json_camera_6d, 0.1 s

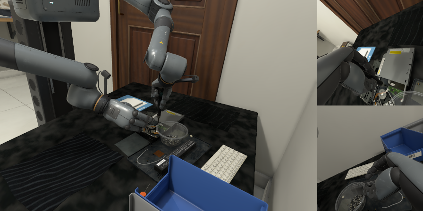R -40 45 640, 69 28 67, 55 39 -73, 8, tips 16 29 123, 25 64 125, 6 44 75, -13 40 67. L 9 -5 792, -15 88 46, 26 48 -84, 7, tips 16 -34 123, 24 -57 124, 6 -59 124, -14 -43 56. Base. Camera 960, 7 -90 -44
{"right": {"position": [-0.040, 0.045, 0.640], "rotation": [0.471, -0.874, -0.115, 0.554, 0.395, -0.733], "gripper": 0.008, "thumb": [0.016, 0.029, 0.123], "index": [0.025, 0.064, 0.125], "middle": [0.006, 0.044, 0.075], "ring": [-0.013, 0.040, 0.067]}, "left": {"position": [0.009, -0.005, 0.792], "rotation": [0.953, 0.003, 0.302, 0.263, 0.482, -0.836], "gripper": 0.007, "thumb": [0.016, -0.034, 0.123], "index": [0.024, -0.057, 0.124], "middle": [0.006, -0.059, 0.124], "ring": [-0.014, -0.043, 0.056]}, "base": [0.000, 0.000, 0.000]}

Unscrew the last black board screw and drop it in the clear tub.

{"right": {"position": [-0.040, 0.045, 0.640], "rotation": [0.470, -0.875, -0.114, 0.556, 0.394, -0.732], "gripper": 0.008, "thumb": [0.017, 0.029, 0.124], "index": [0.025, 0.063, 0.125], "middle": [0.006, 0.044, 0.075], "ring": [-0.013, 0.040, 0.067]}, "left": {"position": [0.010, -0.007, 0.791], "rotation": [0.953, 0.003, 0.302, 0.263, 0.482, -0.836], "gripper": 0.000, "thumb": [0.022, -0.069, 0.106], "index": [0.023, -0.039, 0.116], "middle": [0.006, -0.040, 0.114], "ring": [-0.013, -0.042, 0.057]}, "base": [0.000, 0.000, 0.000]}
